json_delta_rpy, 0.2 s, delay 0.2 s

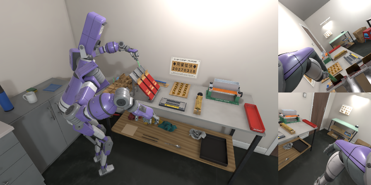R 176 -617 321, 17 19 -97, 76 -65 1, 88, tips 15 -5 124, 24 98 126, 6 98 125, -10 40 66. L 595 182 337, 26 -37 -89, -51 73 -45, 0, tips 15 -39 124, 17 -52 126, 7 -45 65, -10 -42 58. Base. Camera -164 -1110 881, 44 72 -54, 85 -52 -1

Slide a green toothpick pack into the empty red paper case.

{"left": {"position": {"x": 4.1, "y": -6.3, "z": -14.2}}}
